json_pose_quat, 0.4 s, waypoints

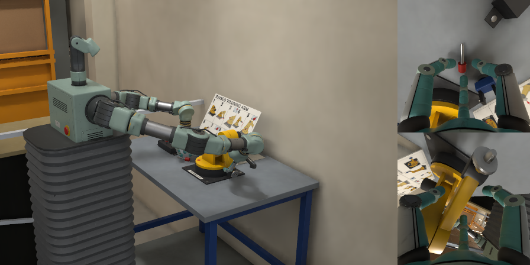R 579 -329 141, 6 80 -59, -100 8 0, 80, tips 0 -48 147, 42 24 147, -42 24 147. L 611 45 43, 0 0 -100, 49 87 0, 36, tips 0 26 147, 22 -13 147, -23 -13 147. Base. Camera -850 -2006 1059, 57 75 -34, 80 -60 1
{"right": {"position": [0.579, -0.329, 0.141], "rotation": [0.330, -0.606, 0.655, 0.307], "gripper": 0.080, "thumb": [0.000, -0.048, 0.147], "index": [0.042, 0.024, 0.147], "middle": [-0.042, 0.024, 0.147]}, "left": {"position": [0.611, 0.045, 0.043], "rotation": [0.000, 0.253, 0.968, 0.000], "gripper": 0.036, "thumb": [0.000, 0.026, 0.147], "index": [0.022, -0.013, 0.147], "middle": [-0.023, -0.013, 0.147]}, "base": [0.000, 0.000, 0.000]}

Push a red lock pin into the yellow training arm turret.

{"right": {"position": [0.579, -0.327, 0.142], "index": [0.041, 0.024, 0.147]}, "left": {"position": [0.611, 0.045, 0.042], "rotation": [0.001, 0.252, 0.968, 0.001], "middle": [-0.022, -0.013, 0.147]}}
